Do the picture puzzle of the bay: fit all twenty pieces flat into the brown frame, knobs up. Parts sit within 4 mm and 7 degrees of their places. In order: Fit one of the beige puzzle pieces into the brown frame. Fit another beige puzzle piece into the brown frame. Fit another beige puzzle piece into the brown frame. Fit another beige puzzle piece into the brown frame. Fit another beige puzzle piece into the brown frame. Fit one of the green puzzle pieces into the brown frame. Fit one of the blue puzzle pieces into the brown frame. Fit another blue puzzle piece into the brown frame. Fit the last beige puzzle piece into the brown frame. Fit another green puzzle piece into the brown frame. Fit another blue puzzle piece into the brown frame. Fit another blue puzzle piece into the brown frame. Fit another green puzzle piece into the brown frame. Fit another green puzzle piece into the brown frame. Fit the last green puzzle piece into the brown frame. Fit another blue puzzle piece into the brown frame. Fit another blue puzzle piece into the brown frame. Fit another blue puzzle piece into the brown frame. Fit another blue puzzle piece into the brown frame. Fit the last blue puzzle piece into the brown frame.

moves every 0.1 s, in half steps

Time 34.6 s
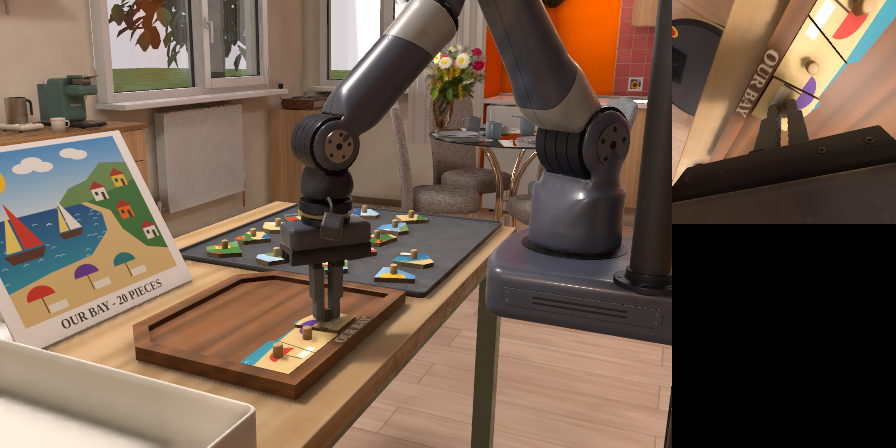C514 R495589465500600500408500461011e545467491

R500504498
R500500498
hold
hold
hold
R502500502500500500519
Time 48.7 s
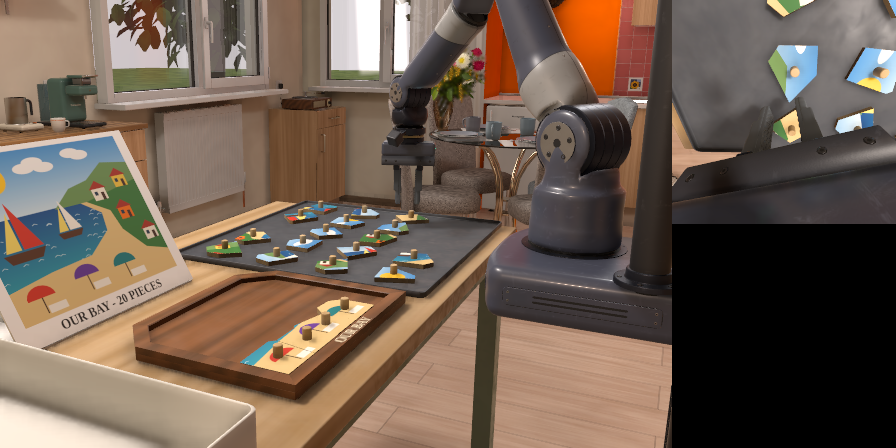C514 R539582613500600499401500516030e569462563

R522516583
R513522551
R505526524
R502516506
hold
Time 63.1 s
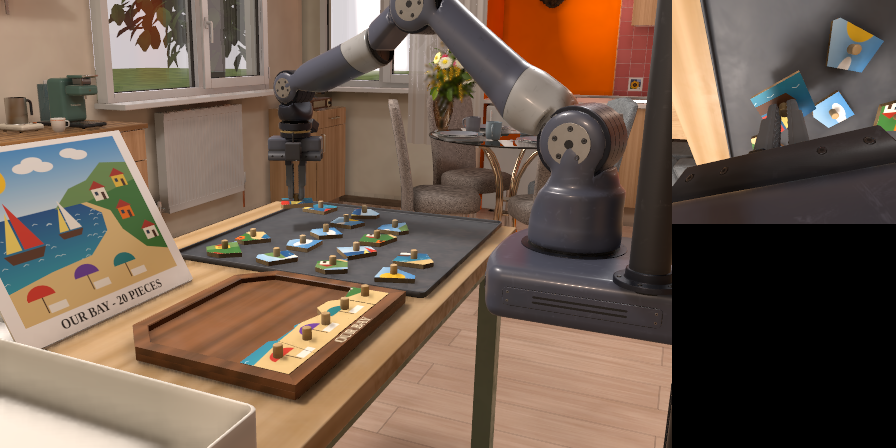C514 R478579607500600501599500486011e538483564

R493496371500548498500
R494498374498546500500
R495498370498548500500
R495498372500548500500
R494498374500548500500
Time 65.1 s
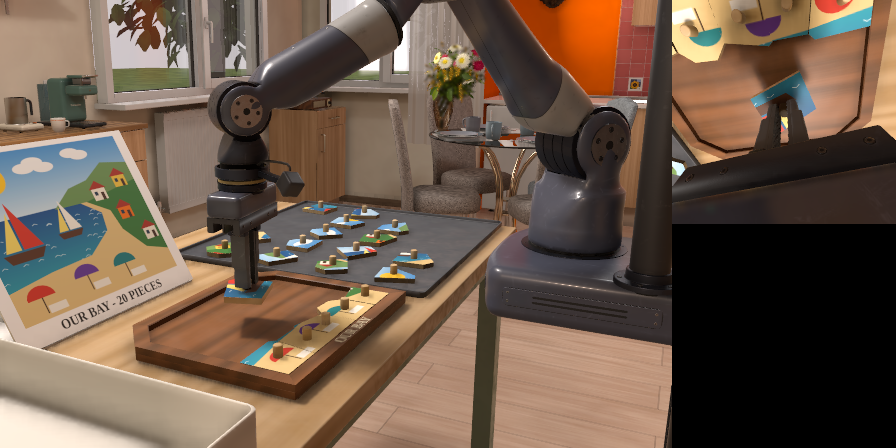C514 R468579465500600501462501408011e535474494

R494504386498544500500
R495516406498536500500
R497528434500526502500
R498532464500516502500
R501528490
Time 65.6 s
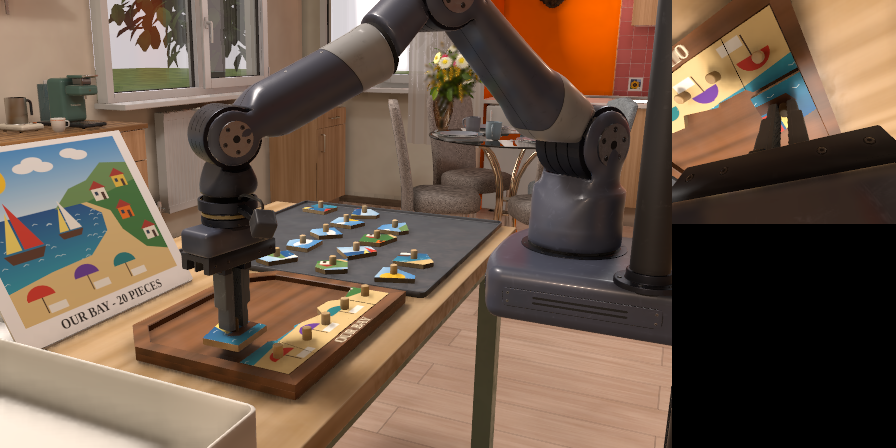C514 R467585446500600501439500421011e531484482

R500514502498500500500
hold
R502500502
hold
hold
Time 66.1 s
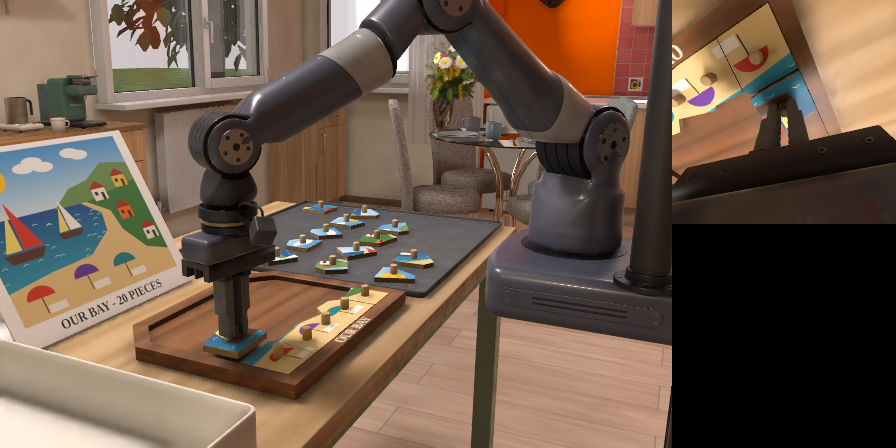C514 R467587446500600500439500420011e531485482

R502500502500500502500
R502502502500500504500
R502504502
R502508500
R502508500
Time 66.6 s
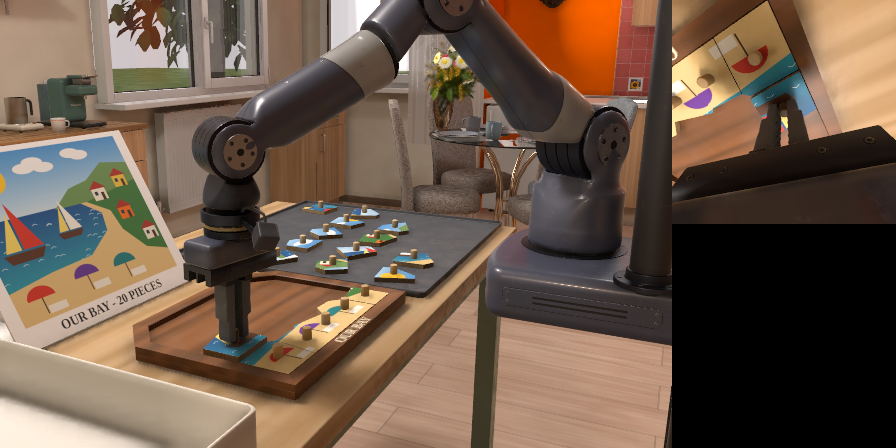C514 R467588446498600500439499420011e531485482

R502508500
R504506498
R504504498
hold
hold
R502500500498500500519
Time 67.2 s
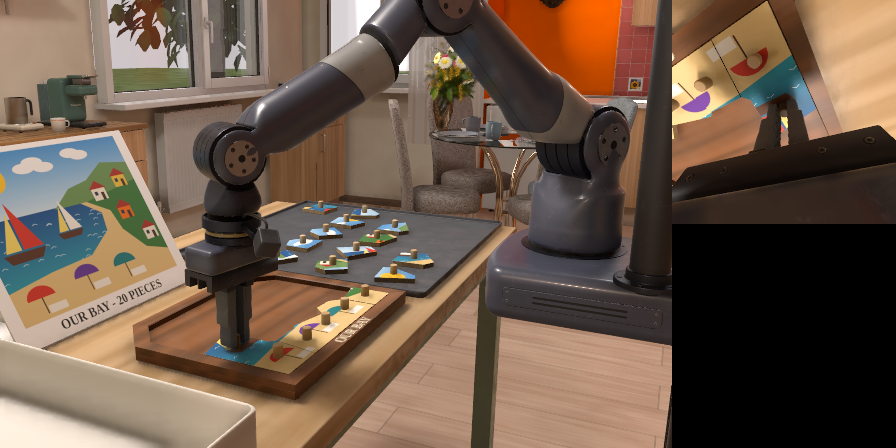C514 R467590446498600500440499420011e531486481

hold
hold
hold
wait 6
R502498502
hold
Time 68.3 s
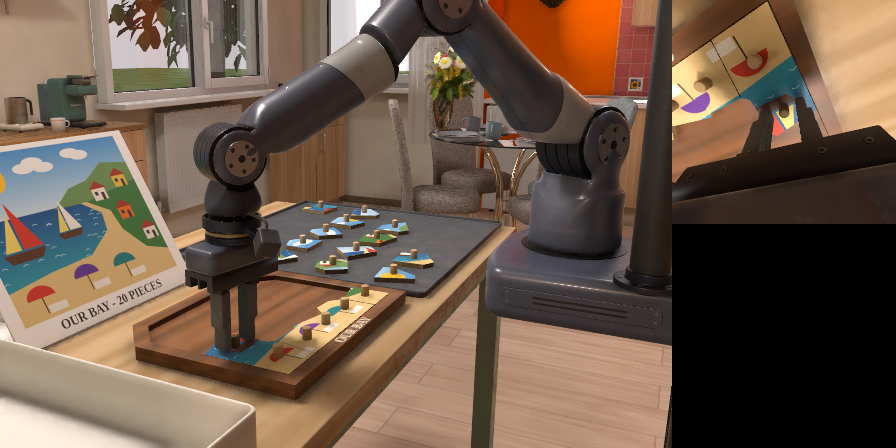C514 R467590446499600499440498420030e531485482

hold
R502482502
R502464508
R506460540500494500500
R512466579500488500500
R515480607500486500500
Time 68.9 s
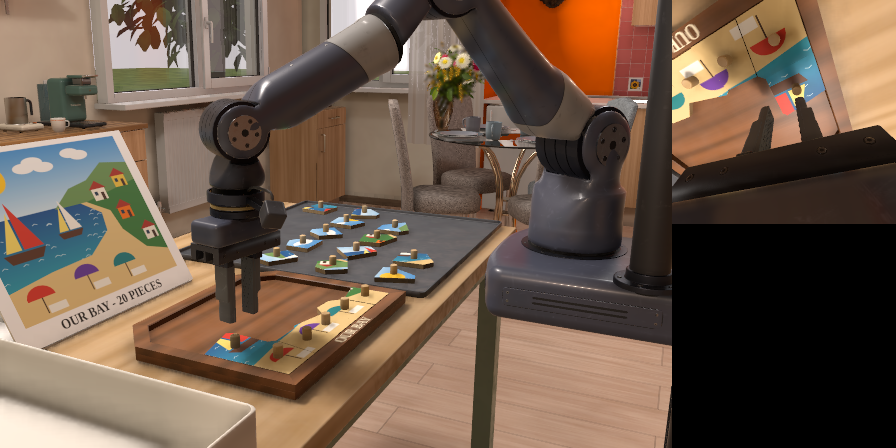C514 R468583455498600499443498418030e533478487

R516492623502484500500
R516498627502482500500
R515498631500482500500
R517498629500482498500
R517498631500482498500
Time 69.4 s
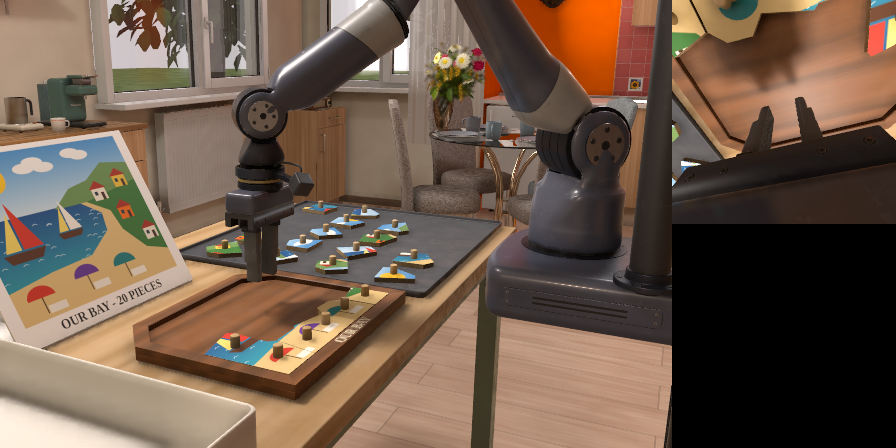C514 R472582486498600499456498410030e537469505

R515498631502482500500
R515498631502482500500
R517498629502482500500
R516498627500484500500
R516500627500484500500
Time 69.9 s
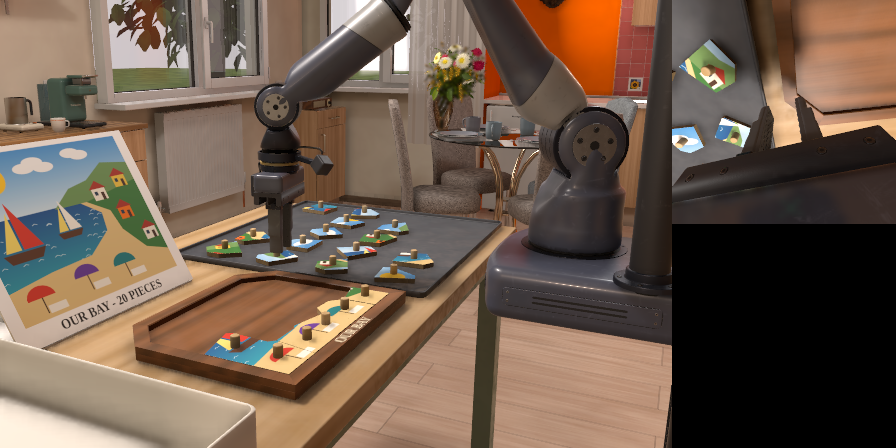C514 R476582525499600499473499404030e539466522

R515500629502482500500
R515498629502482500500
R515498629502482500500
R515500631502482500500
R515500629502482500500
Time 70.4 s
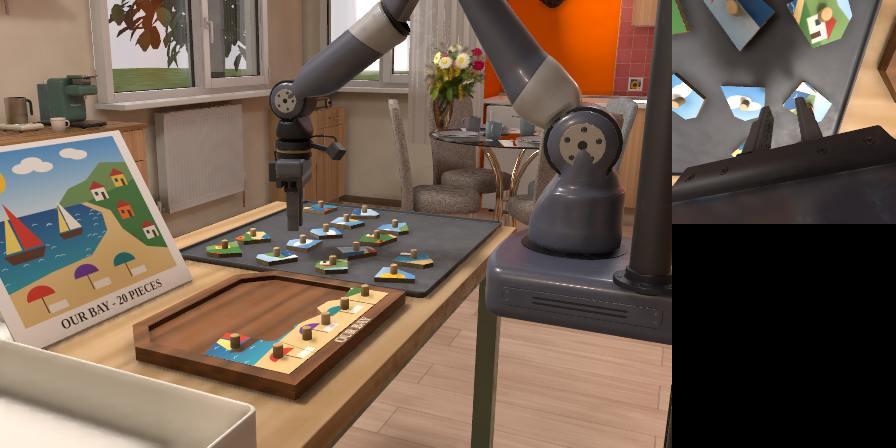C514 R480582557499600499489499401030e541467539

R515498629500482500500
R515498629500482500500
R515498629502482500500
R515500629502482500500
R517500629502484500500
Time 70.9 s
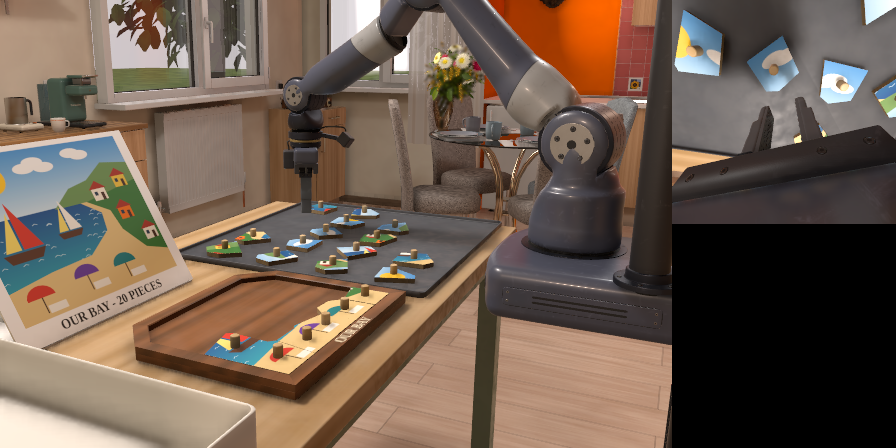C514 R484582597499600499508499400030e542475558

R516500627502484500500
R515498629502482500500
R515498629500482500500
R516498627500482500500
R514502621502484500500
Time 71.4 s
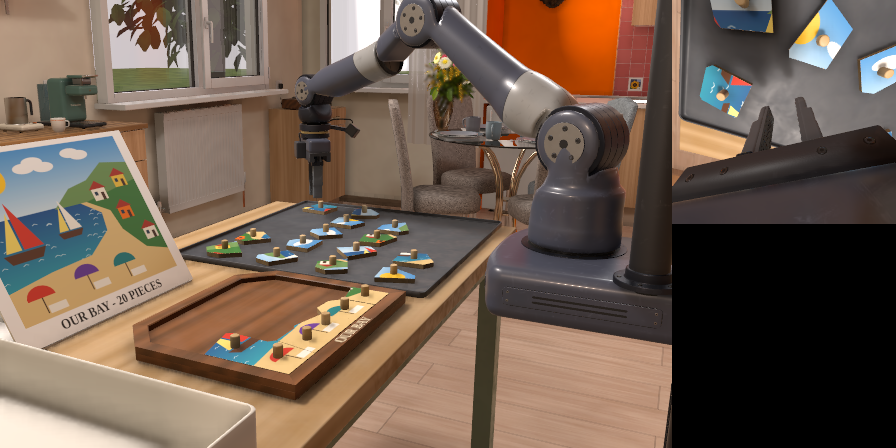C514 R488582633500600499524499403030e542491576

R511508601502486500500
R510514579502490500500
R506520548502494502500
R503522522
R502514506
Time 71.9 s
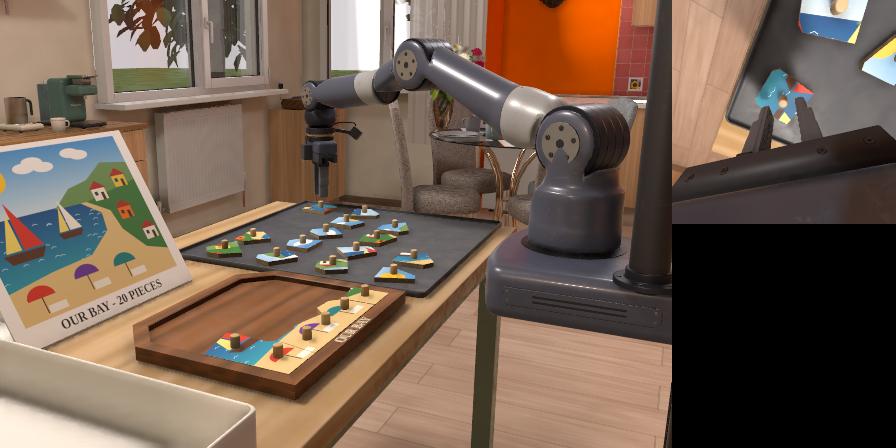C514 R491586651500600500532500405030e542509587

R502504500500500500500
R500498498
hold
hold
hold
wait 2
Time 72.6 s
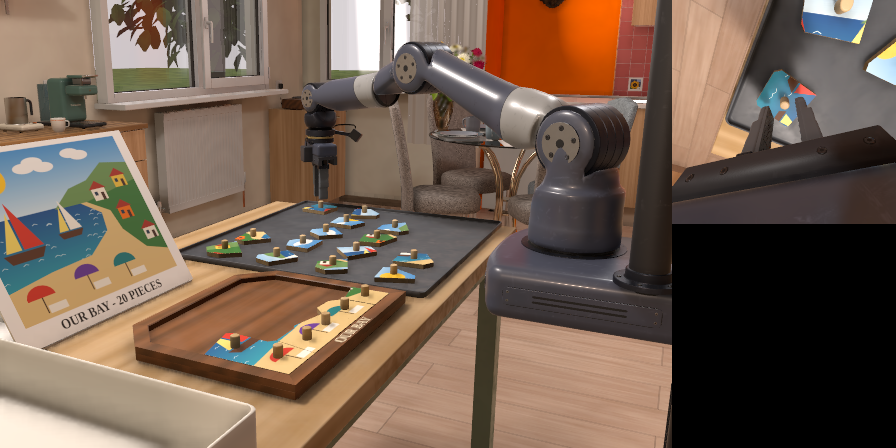C514 R491587651500600499532500405030e542510587

R500498496
hold
hold
hold
R502504500
R502512500
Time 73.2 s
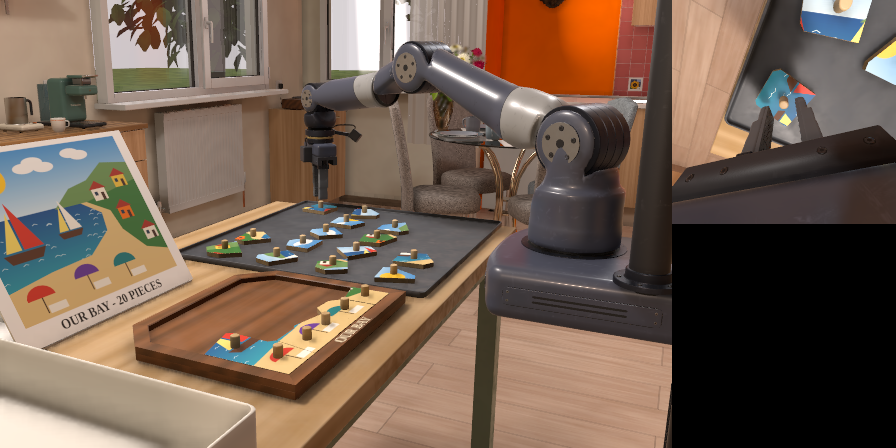C514 R490587651500600500532500405030e542510587

R502518498
R502518498
R502514498
R502508500
hold
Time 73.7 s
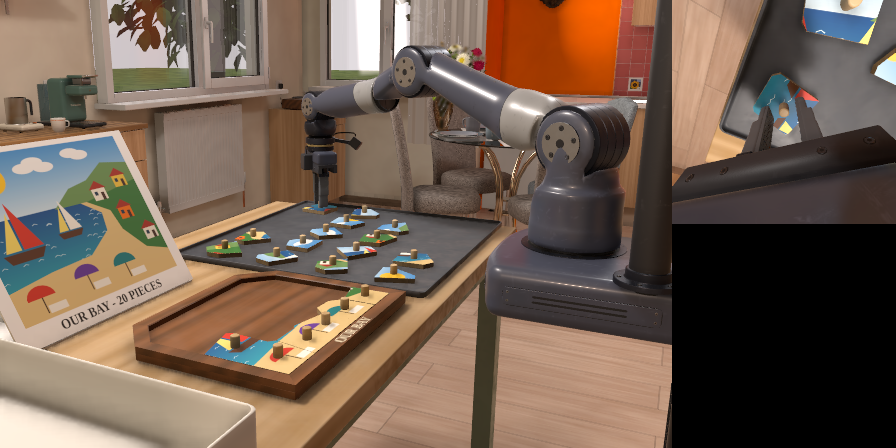C514 R490592651500600499532500405030e542512587

R502500498
R502498498500500500470
hold
hold
hold
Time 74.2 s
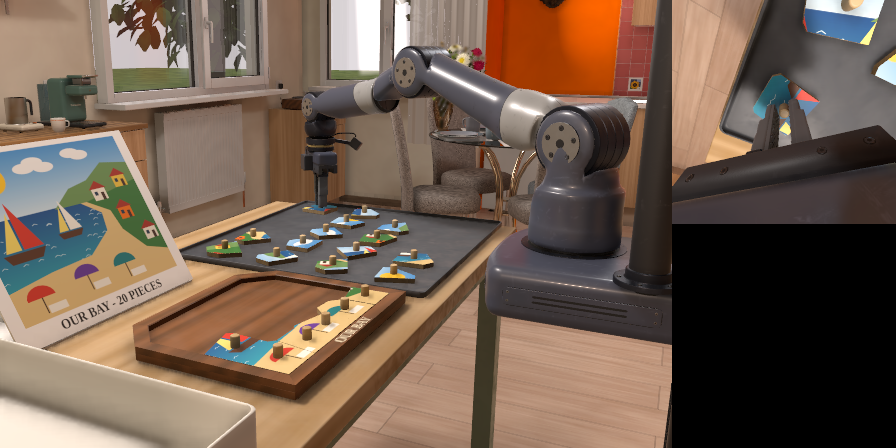C514 R491592651500600499532499405012e542512587

hold
hold
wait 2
R500480498
R500462494
R498444468502506500500
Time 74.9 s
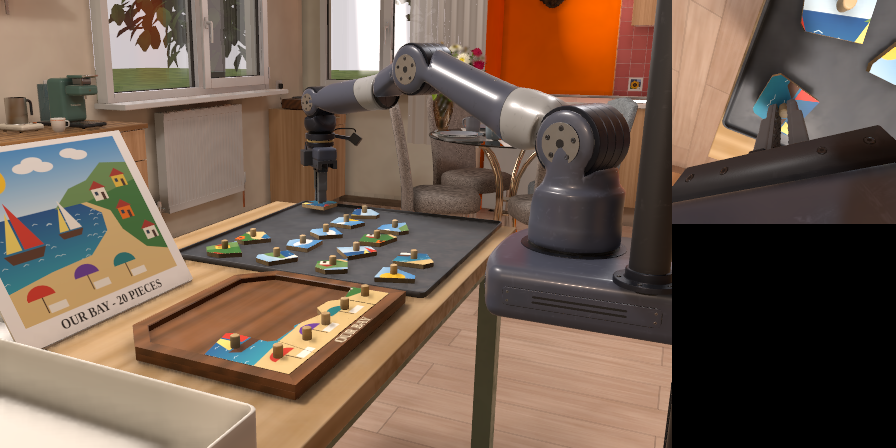C514 R490588651500600500532500405011e542510587

R497440436500514500500
R493454404500522500500
R492480379500526498500
R491492365500530498500
R491496367498530500500
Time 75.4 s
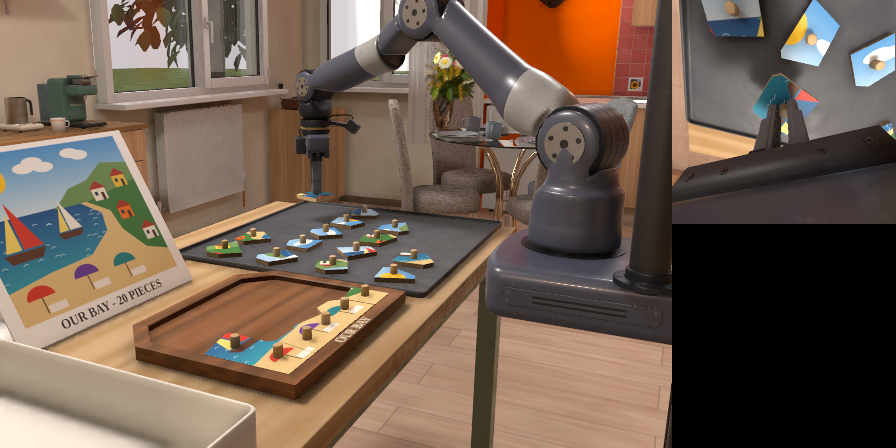C514 R488579624500600501511501401011e543484570

R491498367498530500500
R493498365498530500500
R493498367500530500500
R491498367500530500500
R491498369498528500500
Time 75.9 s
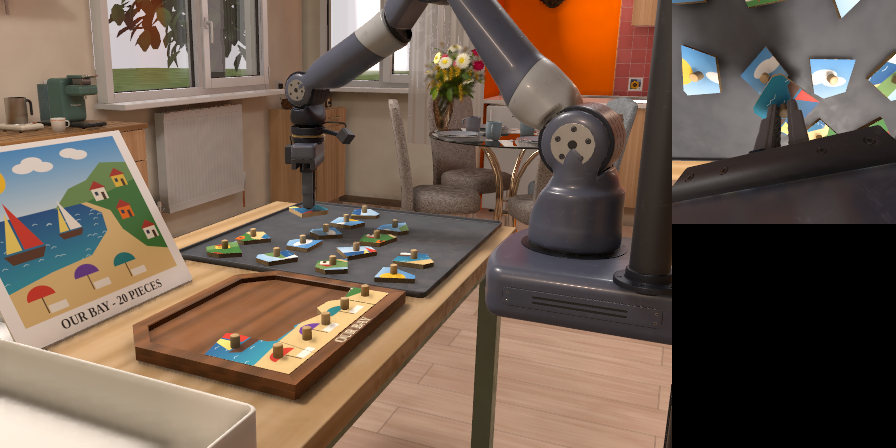C514 R485579591500600501485501401011e543470551

R493498369498528500500
R493498369500530500500
R491498365500530500500
R491498367498530500500
R491498369498530500500
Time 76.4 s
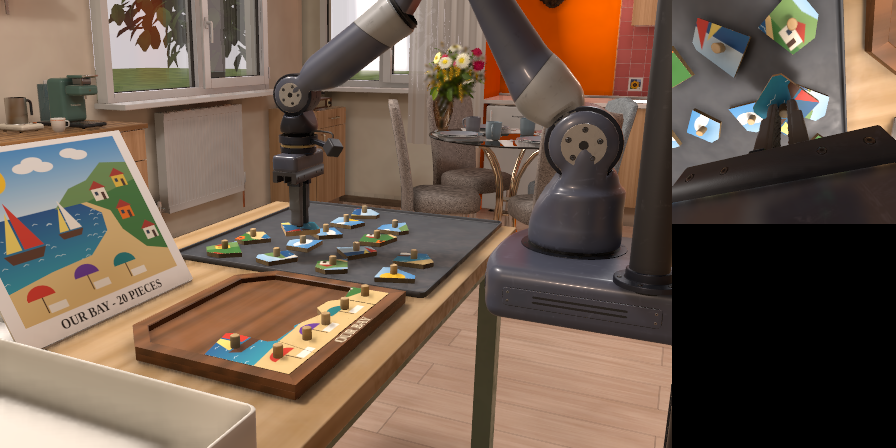C514 R482579550500600501456501410011e543464533

R491500369498530500500
R489498367498530500500
R491498371500530500500
R491498369500530500500
R489498367498530500500
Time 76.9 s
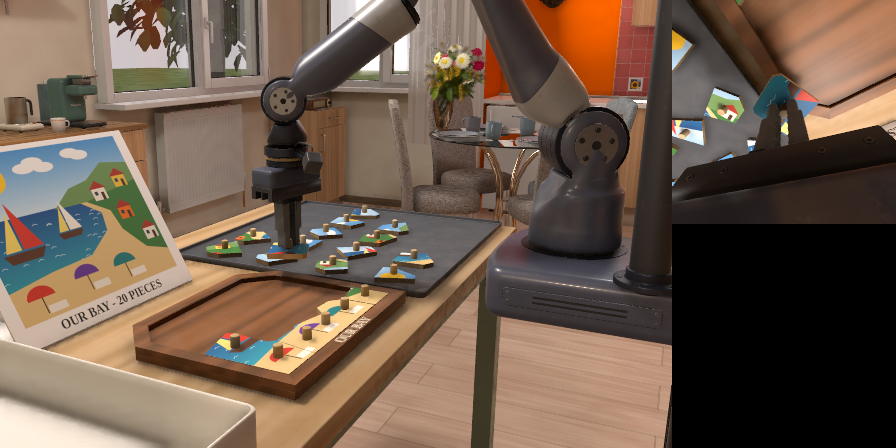C514 R480579518500600501434501424011e542463516

R489498369498530500500
R491500369500530500500
R491500369500530502500
R490498373498530502500
R490502379498528500500
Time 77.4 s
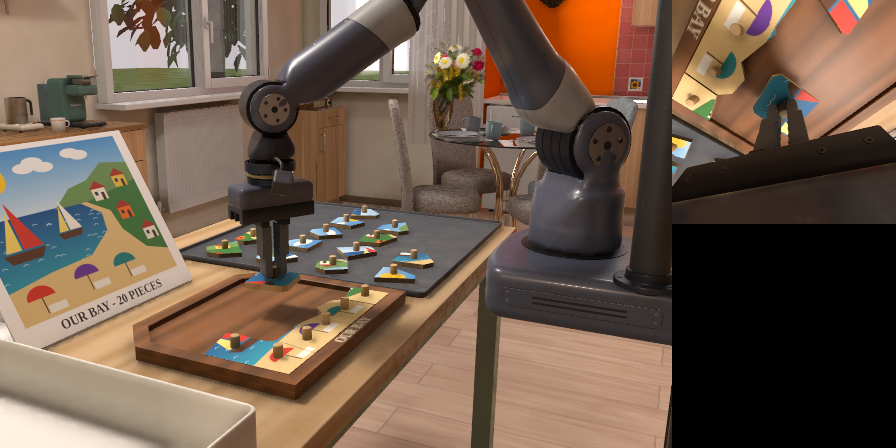C514 R476579477500600500414500449011e539468499

R493516400500524500500
R494528426500518500500
R496532462
R499528490
R502516500498500502500
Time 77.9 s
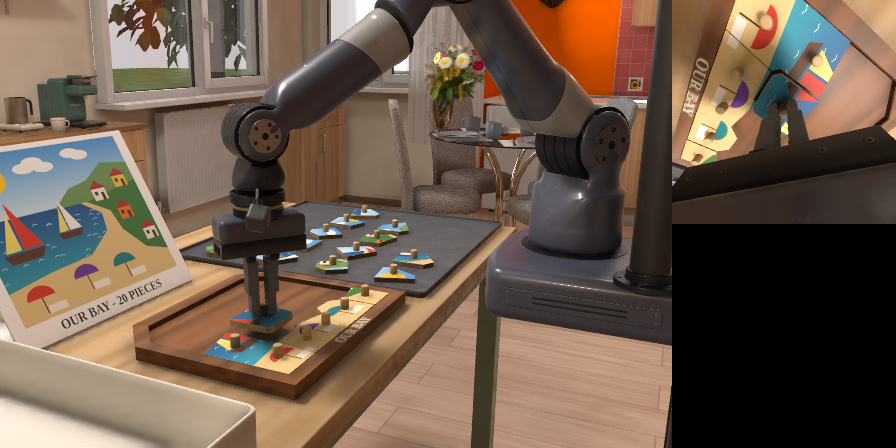C514 R475586460501600500408501460011e535476489

hold
hold
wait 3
R502498504
hold
R502500504
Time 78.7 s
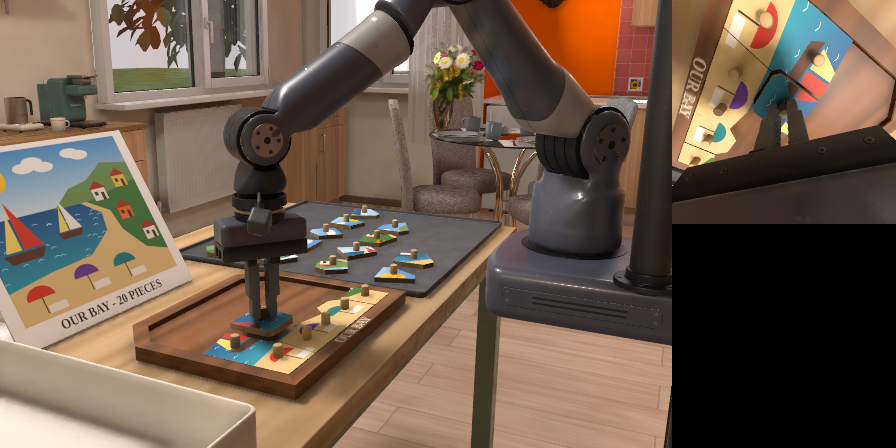C514 R475587460500600500408500460011e535476489

R502500502
hold
hold
R502500500500500502500
R502502500500500504500
R502504500
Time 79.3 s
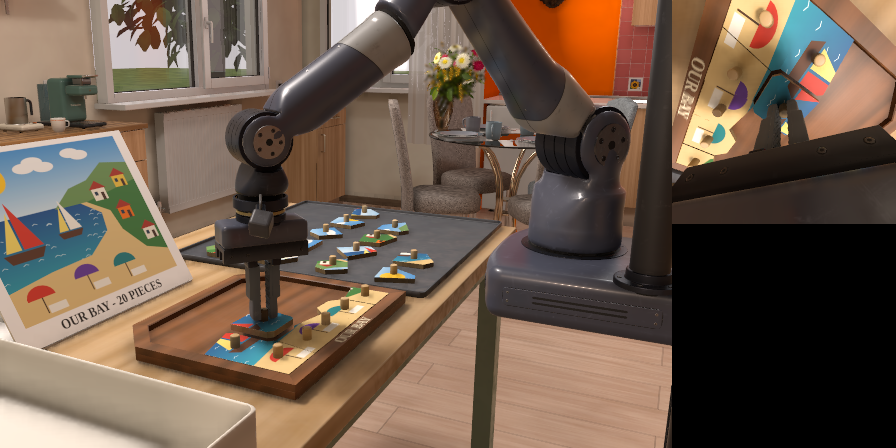C514 R475587461499600500408499460011e535476489

R502506500
R502508500
R502508498
R504506498
R504504498
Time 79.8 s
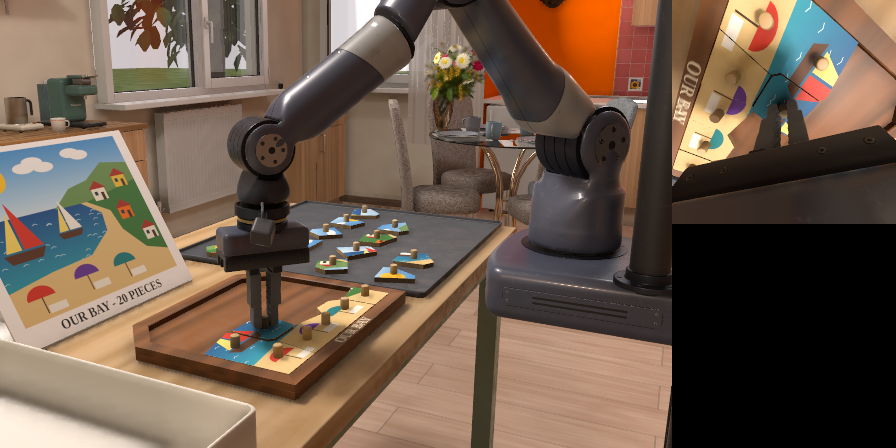C514 R475589460498600500408499460011e535477489

R504502498
hold
hold
hold
R502498502500502500519
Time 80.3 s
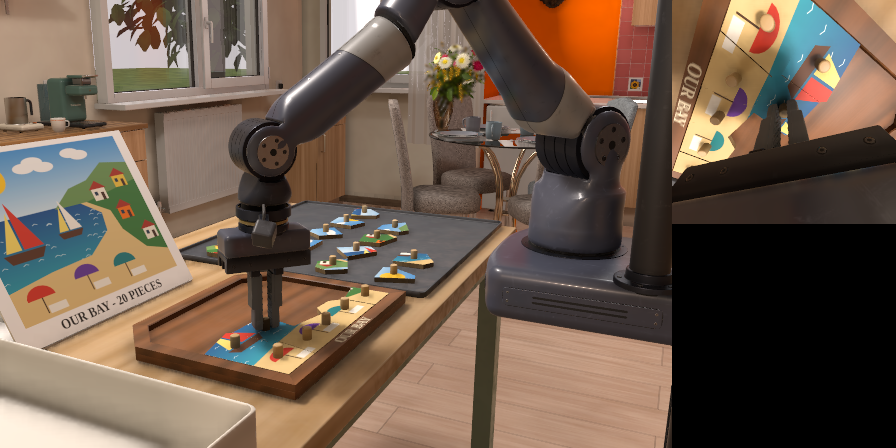C514 R475590460498600500408498461012e535477488

hold
hold
hold
hold
hold
R500482500
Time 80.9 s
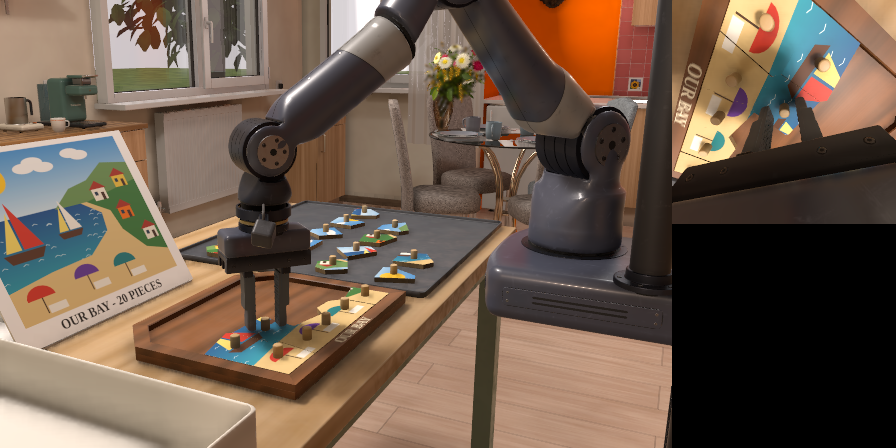C514 R476590460499600500408499461030e535477488

R504466504
R522462531500496500500
R545466564500494500500
R562478589500492500500
R571490604500490500500
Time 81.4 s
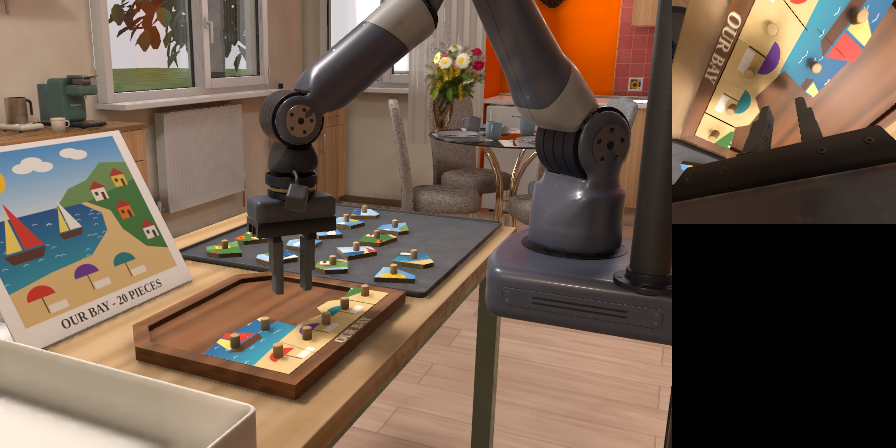C514 R484582472498600500410498457030e543466496

R575498608500490498500
R577498610500490498500
R575498608500492500500
R575498608502492500500
R575500608502490498500
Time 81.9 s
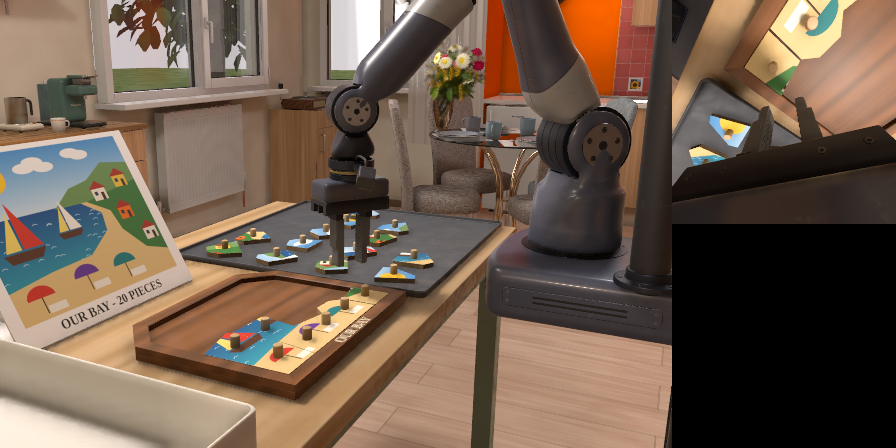C514 R506582505498600499414498449030e555456511

R575500608500490498500
R575498608500490498500
R575498610502490498500
R571500606502492498500
R569502602502492500500
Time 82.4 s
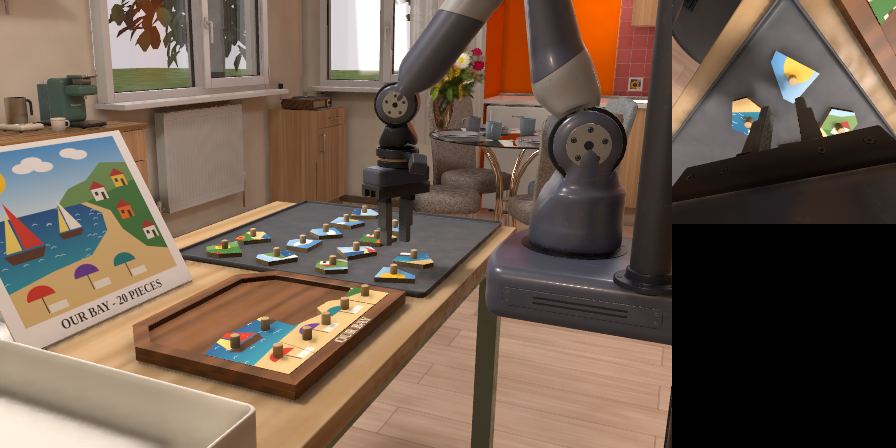C514 R526582534499600499419499441030e567450524

R558508587502492500500
R545516568502494498500
R526524541502496498500
R511524521
R504516506
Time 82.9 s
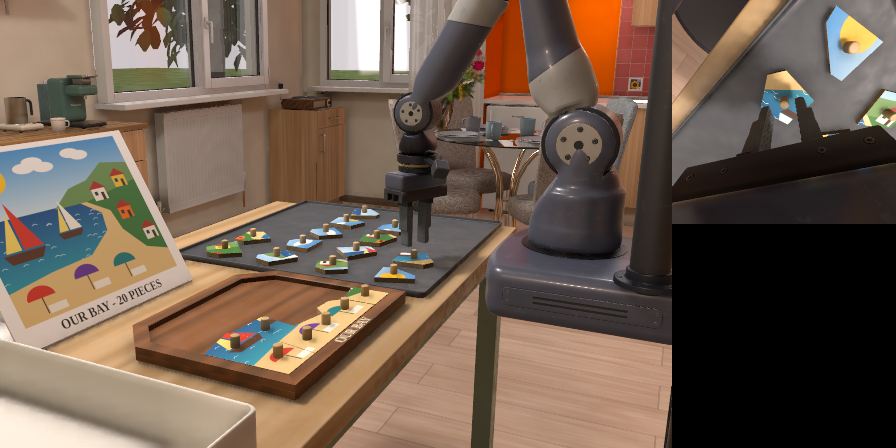C514 R534587547500600500422500438030e567451532

hold
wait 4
R500500500
hold
hold
R500506500
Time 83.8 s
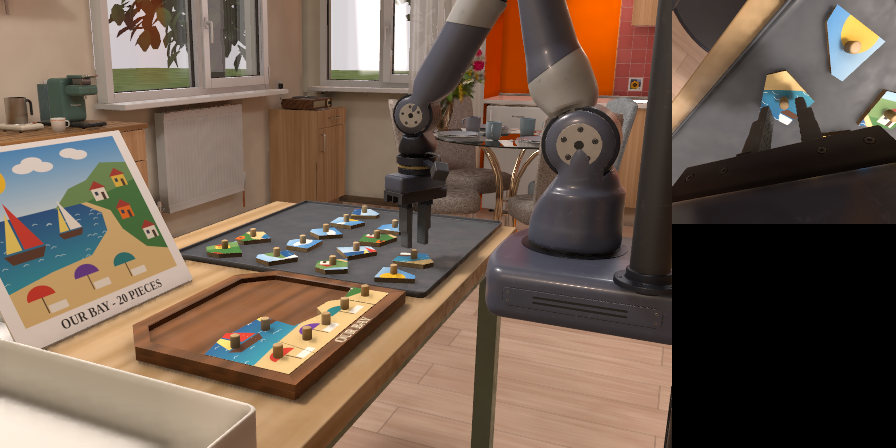C514 R534587547500600500421500438030e566452532

R500514500
R500518502
R502518502
R502514500
R502510500
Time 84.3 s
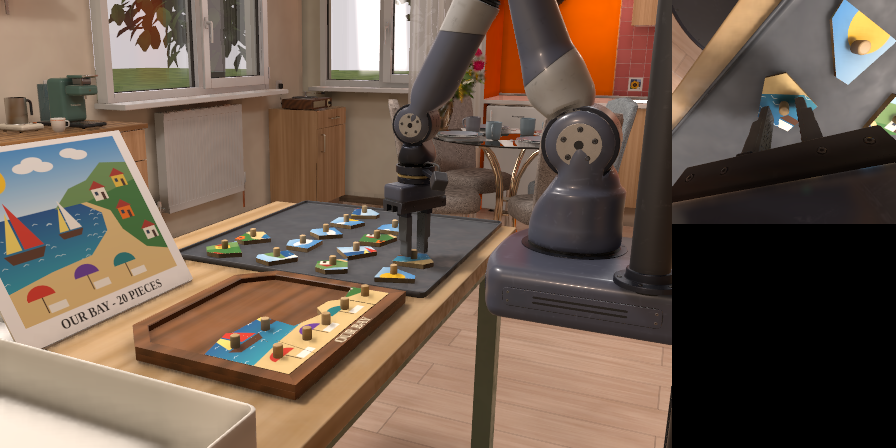C514 R534591547500600500421500438030e562454534

hold
hold
R500498500500500500470
hold
hold
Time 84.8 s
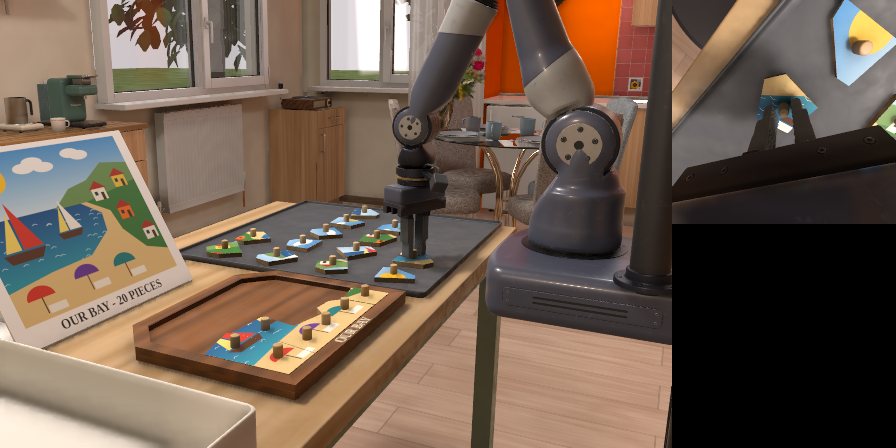C514 R534592547500600500421500438016e561454535

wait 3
R502500500
hold
hold
R500486500
R498470498500498500500
